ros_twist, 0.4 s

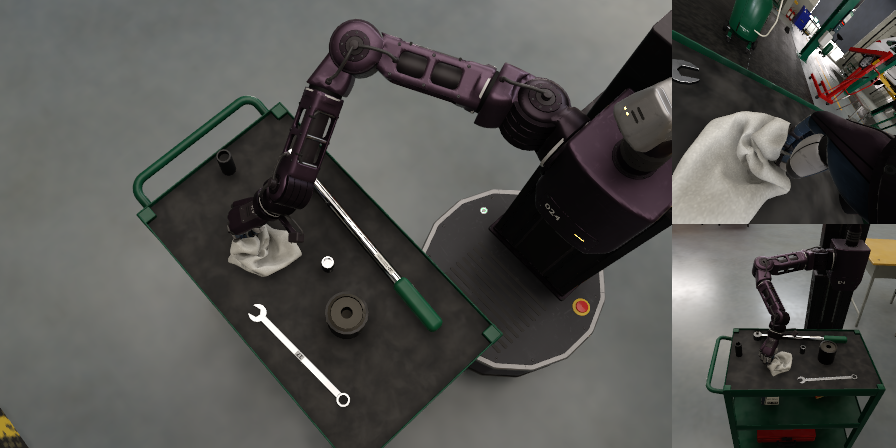R 520 -403 15, 0 -1 -100, 86 -50 0, 0, tips 13 38 102, 17 50 106, 3 47 104, -10 43 102, -23 45 92. Camera 643 3 1303, -20 -23 -95, -75 66 -1

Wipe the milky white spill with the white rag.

twist: {linear: {x: -0.006, y: -0.050, z: -0.004}, angular: {x: 0.00, y: 0.00, z: 0.00}}
gripper: {position: 0.000}
thumb: {thumb_x: 0.000, thumb_y: 0.000, thumb_z: 0.000}
index: {index_x: 0.000, index_y: 0.000, index_z: 0.000}
middle: {middle_x: 0.000, middle_y: 0.000, middle_z: 0.000}
ring: {ring_x: 0.000, ring_y: 0.000, ring_z: 0.000}
little: {little_x: 0.000, little_y: 0.000, little_z: 0.000}
